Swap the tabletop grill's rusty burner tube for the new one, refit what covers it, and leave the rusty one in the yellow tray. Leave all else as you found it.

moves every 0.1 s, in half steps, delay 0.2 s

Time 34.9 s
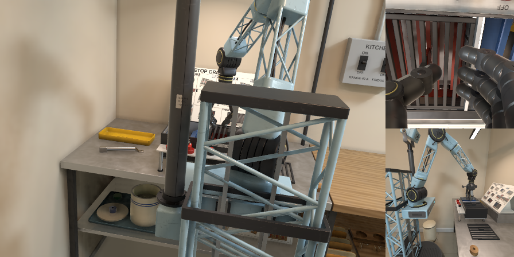C519 R530614608499600500401499515022t500476676i530521678m500521678r470521678e565477522

R433532502
R467528502500500500500
R490514500
hold
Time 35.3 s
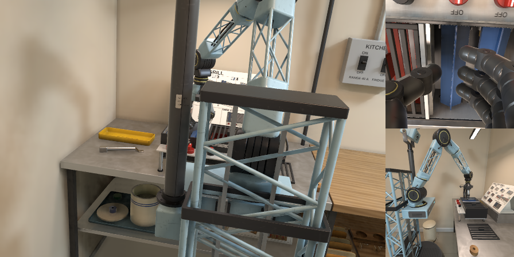C519 R512620608502600500401502515022t500476676i530521678m500521678r470521678e560481531

R501500498
hold
hold
hold
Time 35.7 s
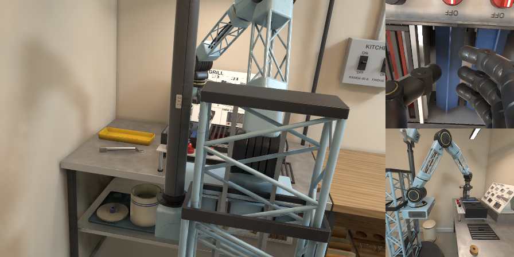C519 R511621608502600500401502515022t500476676i530521678m500521678r470521678e560481531

R503504509t500503500i500497500m500498500r500498500
R505510521t500505500i500495500m500495500r500495500
R506516531t500505500i500495500
R505518535t500501500i500499500m500499500r500499500
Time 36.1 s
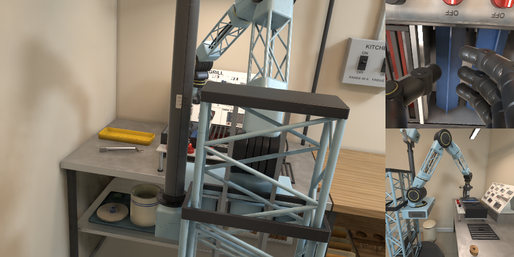C519 R512622610501600500401501515018t500478676i530519678m500520678r470520678e560482533

R505520535t500506498i500497499m500497499r500497499e509522536
R504526529t500501500i500499500m500499500r500499500
R504530519t500503499i500498500m500498500
R502532508t500508497i500495499m500496499r500496499
